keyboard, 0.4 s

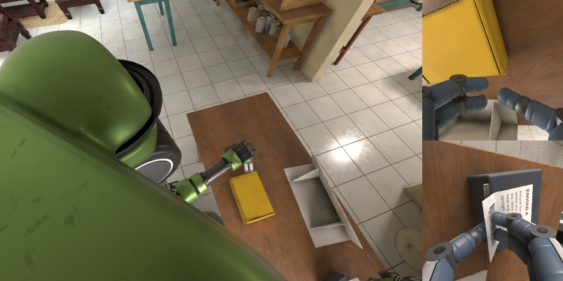R 622 937 -185, -50 83 -26, -73 -56 -39, 0, tips 0 -8 145, 12 7 147, -12 7 147. L 199 858 326, 28 94 -19, 12 16 98, 9, tips 0 14 130, 12 -13 130, -12 -13 130. Base. Camera 1810, 0 88 48, 100 0 0

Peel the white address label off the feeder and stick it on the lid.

R> a6 r22 s3
